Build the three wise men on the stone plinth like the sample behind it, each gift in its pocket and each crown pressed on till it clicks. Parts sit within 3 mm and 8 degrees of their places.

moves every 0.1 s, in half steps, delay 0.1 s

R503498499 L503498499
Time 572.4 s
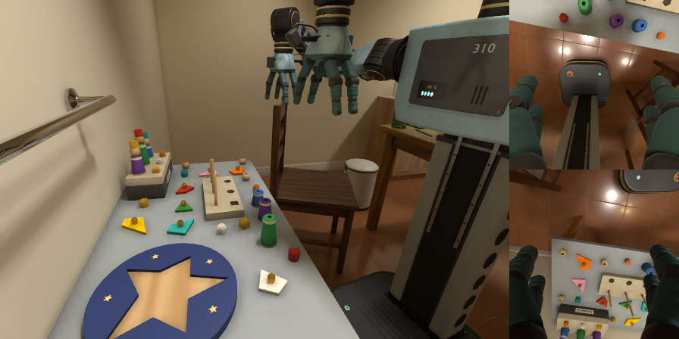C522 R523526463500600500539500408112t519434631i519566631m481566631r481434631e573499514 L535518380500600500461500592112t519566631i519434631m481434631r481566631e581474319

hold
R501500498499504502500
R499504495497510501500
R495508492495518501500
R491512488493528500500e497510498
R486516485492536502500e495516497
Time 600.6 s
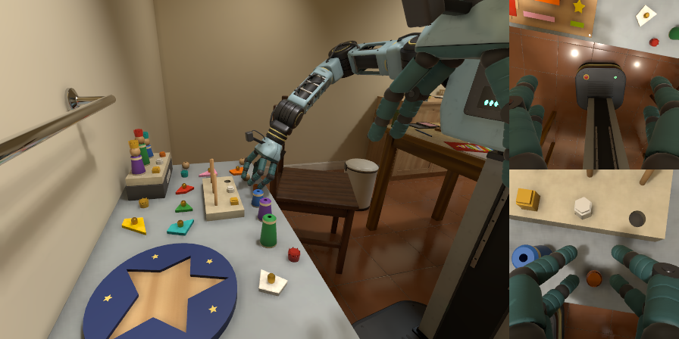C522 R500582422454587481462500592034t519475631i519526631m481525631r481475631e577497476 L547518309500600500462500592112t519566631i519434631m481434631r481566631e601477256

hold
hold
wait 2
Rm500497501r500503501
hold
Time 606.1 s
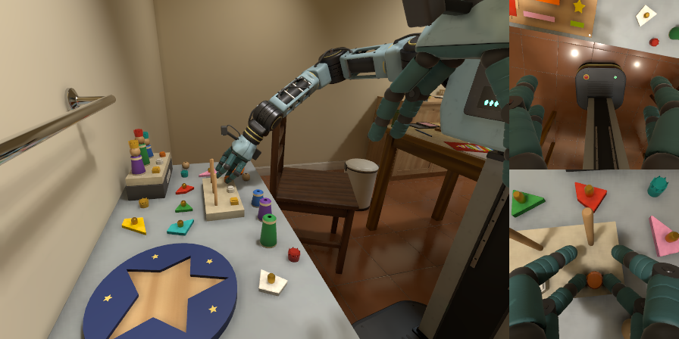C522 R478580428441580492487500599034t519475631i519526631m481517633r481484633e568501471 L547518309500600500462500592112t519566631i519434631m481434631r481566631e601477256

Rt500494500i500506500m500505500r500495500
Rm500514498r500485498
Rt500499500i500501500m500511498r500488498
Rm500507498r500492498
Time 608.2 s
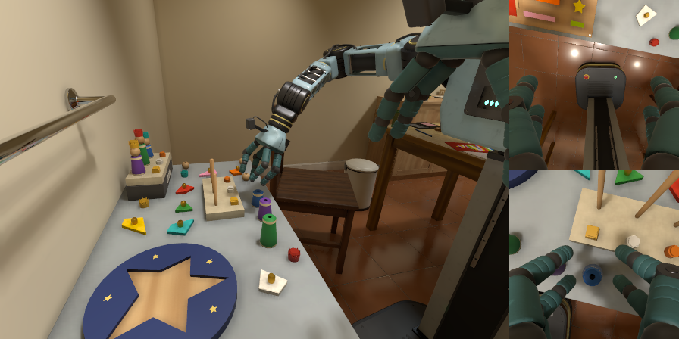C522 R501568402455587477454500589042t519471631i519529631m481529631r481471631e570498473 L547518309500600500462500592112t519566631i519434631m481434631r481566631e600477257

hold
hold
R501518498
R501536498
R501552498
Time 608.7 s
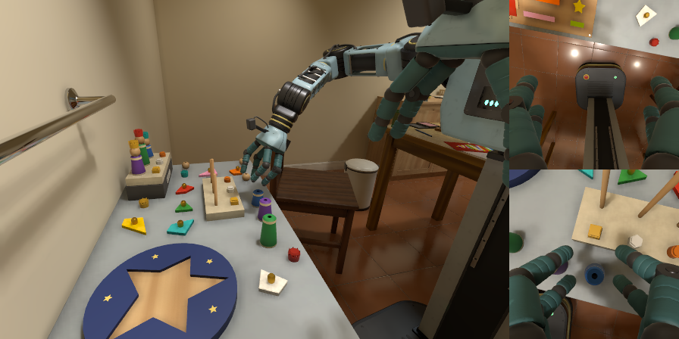C522 R501569402456587477454500589042t519471631i519529631m481529631r481471631e570499473 L547518309500600500462500592112t519566631i519434631m481434631r481566631e600477256

R503554499
R503544499
R503534499
R503520499
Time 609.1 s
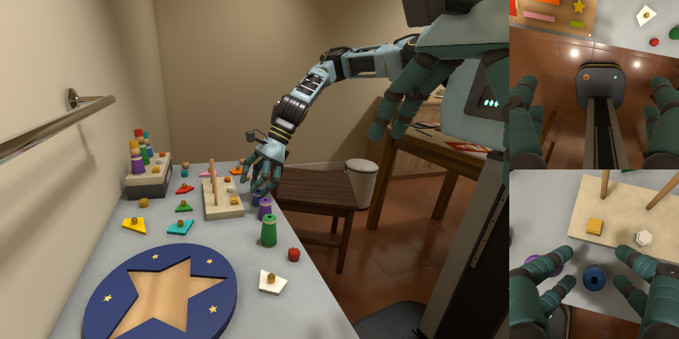C522 R501576402456587477454500589042t519471631i519529631m481529631r481471631e568501471 L547518309500600500462500592112t519566631i519434631m481434631r481566631e600477256

hold
hold
hold
hold
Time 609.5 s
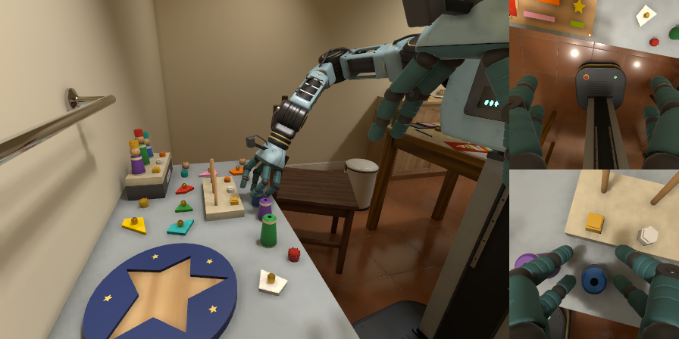C522 R501580402456587477454500589042t519471631i519529631m481529631r481471631e568502471 L547518309500600500462500592112t519566631i519434631m481434631r481566631e601477256

Rm500497501r500503501
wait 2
Rm500497501r500503501
hold
Rm500497501r500503501
Rr500503501
Rm500497501r500503501
Rm500497500r500504500
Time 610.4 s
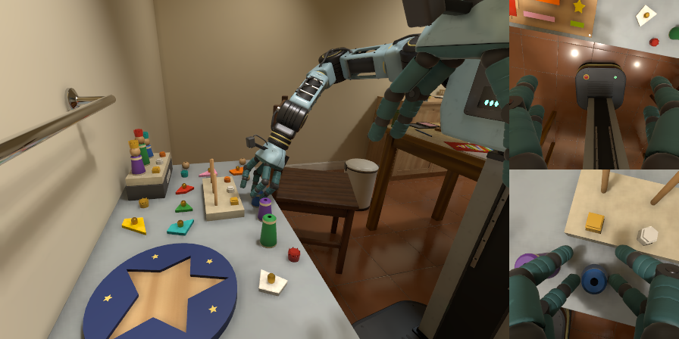C522 R501580402456587477454500589042t519471631i519529631m481524633r481477633e568502471 L547518309500600500462500592112t519566631i519434631m481434631r481566631e600477256

Rm500496500r500505500
Rm500495500r500505499
Rr500506499
Rr500505499
hold
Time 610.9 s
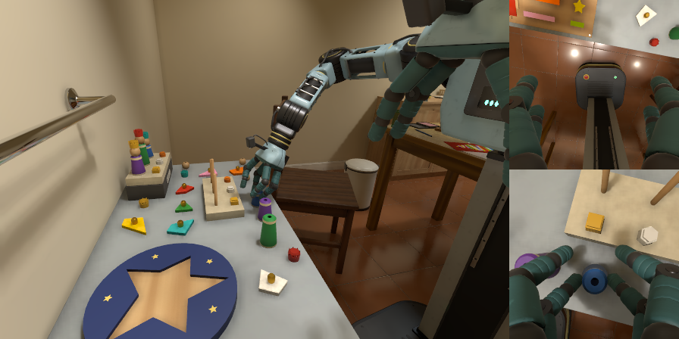C522 R501580402456587477454500589042t519471631i519529631m481522633r481479633e568502471 L547518309500600500462500592112t519566631i519434631m481434631r481566631e600477256

R501484498
R501458498
R492424505502496501500
R477396515502492501500
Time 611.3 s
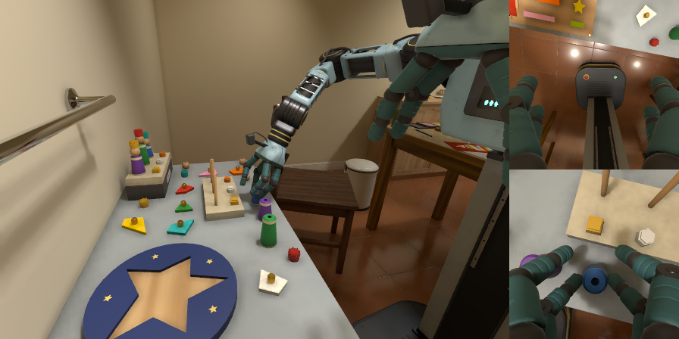C522 R501578401456587477454500589042t519471631i519529631m481522634r481479633e568501471 L547518309500600500462500592112t519566631i519434631m481434631r481566631e600477256

R456384527500484500500
R433386542500476500500
R413400553500468500500
R398416563499462502500
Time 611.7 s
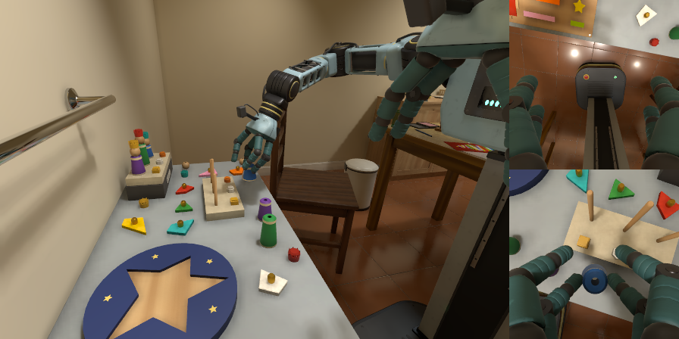C522 R494559406458587474446500584042t519471631i519529631m481522634r481479633e571497473 L547518309500600500462500592112t519566631i519434631m481434631r481566631e600477256

R388436568499458502500
R382456574499456502500
R394476565499460502500
R419498550499468502500
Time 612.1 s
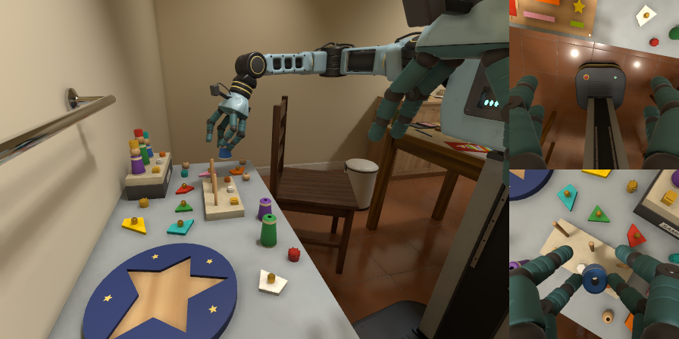C522 R476550417465587464429500570042t519471631i519529631m481522634r481479633e566498470 L547518309500600500462500592112t519566631i519434631m481434631r481566631e601477256

R451512532501478503500
R475520518
R490518508
R499512502
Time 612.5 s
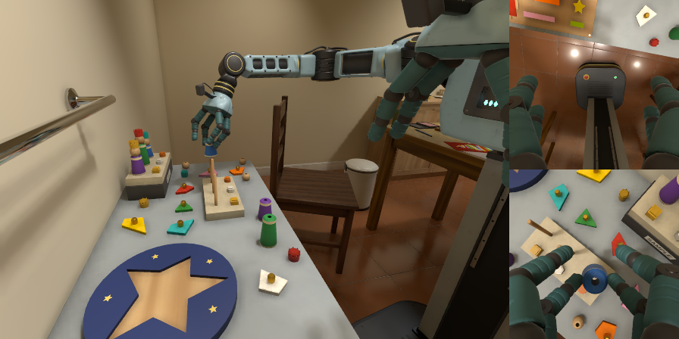C522 R467551423470586460421500561042t519471631i519529631m481522634r481479633e559501465 L547518309500600500462500592112t519566631i519434631m481434631r481566631e601477256

R502506501
hold
hold
hold
R503506499
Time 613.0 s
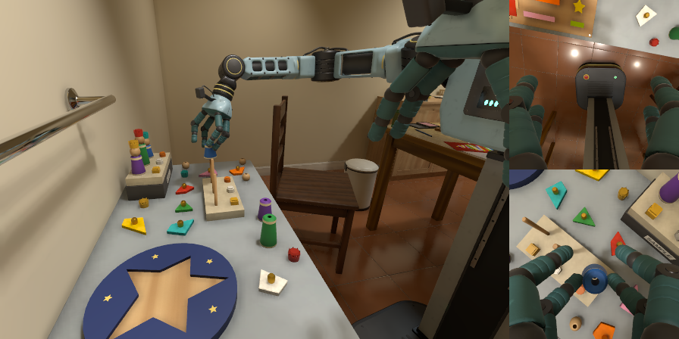C522 R467553423469587460421500561042t519471631i519529631m481522634r481479633e558502464 L547518309500600500462500592112t519566631i519434631m481434631r481566631e601477256

R503514499
R503524499
R504532500
R503550499
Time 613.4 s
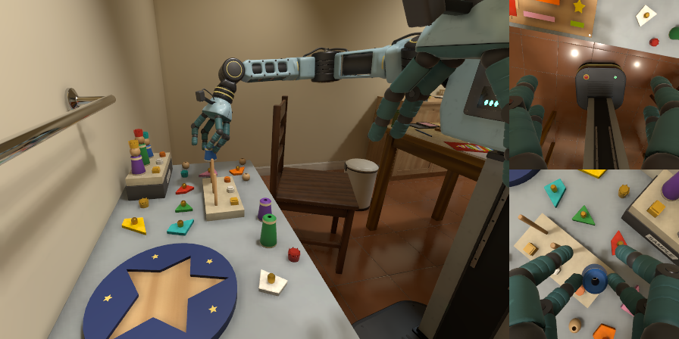C522 R467555423469587460421500561042t519471631i519529631m481522634r481479633e558502464 L547518309500600500462500592112t519566631i519434631m481434631r481566631e601477256

R503568499
R503584499e487514487
R503586499e488518486
R503568499
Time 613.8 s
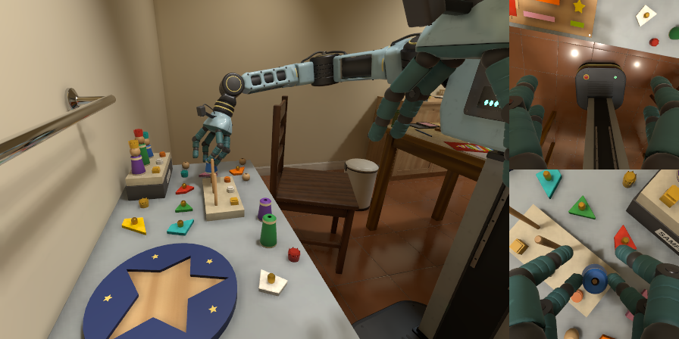C522 R467566423470587460420500561042t519471631i519529631m481522634r481479633e558504463 L547518309500600500462500592112t519566631i519434631m481434631r481566631e601477256

R504544500
R503522499
hold
hold
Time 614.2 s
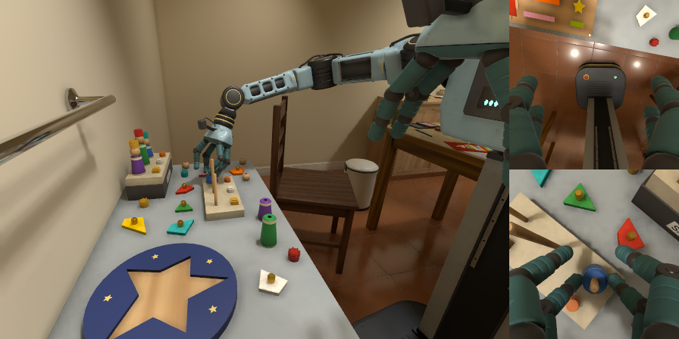C522 R467574423469587460421500561042t519471631i519529631m481522634r481479633e556506462 L547518309500600500462500592112t519566631i519434631m481434631r481566631e601477256

hold
Rm500497499r500503499
R503498499m500499500r500501500
Rt500499500i500501500m500501500r500499500
R503494499t500496500i500504500m500504500r500497500
R503470499t500497500m500505500r500496500
R503440499t500501500i500499500
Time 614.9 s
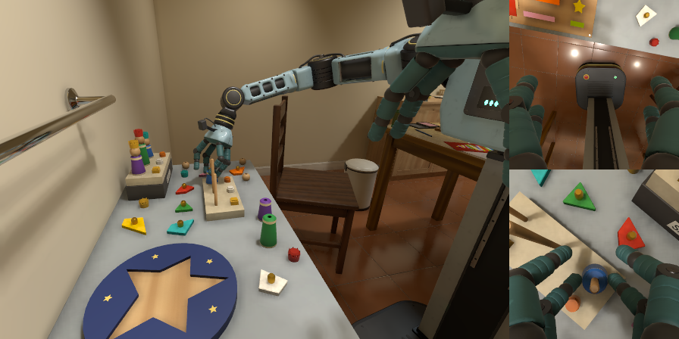C522 R467574423469587460421500561046t519469631i519531631m481524634r481477633e556506462 L547518309500600500462500592112t519566631i519434631m481434631r481566631e601477256

R504406498m500508498r500491498
R507386492m500505498r500493498
R518392473m500502498r500496498
R534408450500502500500
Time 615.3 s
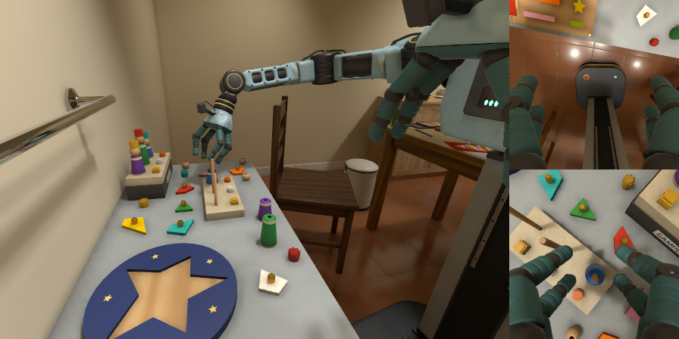C522 R467563423469587460421499561043t519471631i519530631m481530633r481471632e558503464 L547518309500600500462500592112t519566631i519434631m481434631r481566631e601477256

R551430421r500501499
R568448396498504499500m500499499
R577464381498504499500
R584476373498504499500
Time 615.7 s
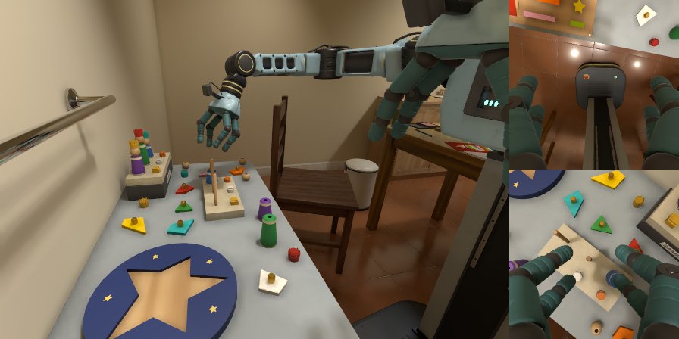C522 R475549411468587461422499562042t519471631i519530631m481530631r481471631e561500466 L547518309500600500462500592112t519566631i519434631m481434631r481566631e601477256

R585486371500504500500
R585496371498504499500
R585506371498504499500e470506476
R585514371498504499500
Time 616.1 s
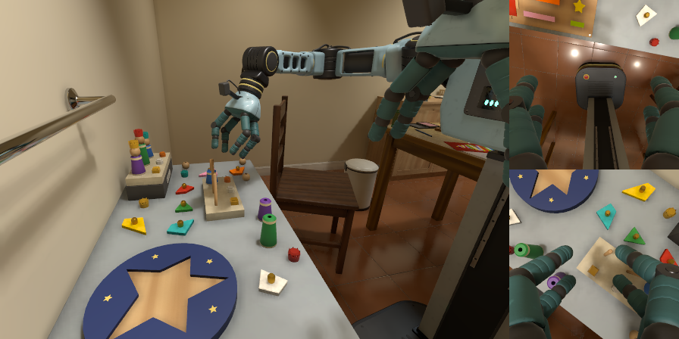C522 R488547391467587462424499564042t519471631i519530631m481529631r481471631e560500466 L547518309500600500462500592112t519566631i519434631m481434631r481566631e601477256

R585522371498504499500
R582534377500504500500
R573548388500504500500
R563558405500504500500
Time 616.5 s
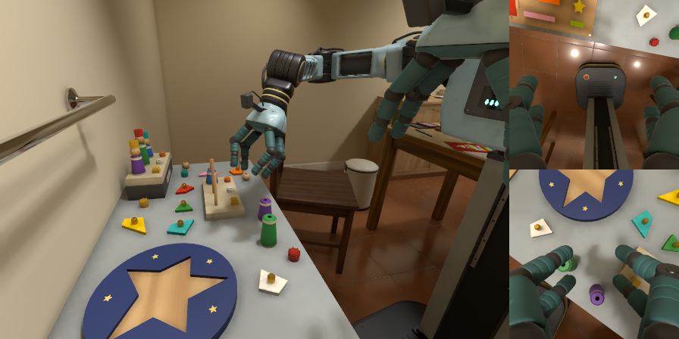C522 R500551371467587463425499566042t519471631i519529631m481529631r481471631e554503460 L547518309500600500462500592112t519566631i519434631m481434631r481566631e600477256

R546558434
R528548461
R515532483
hold
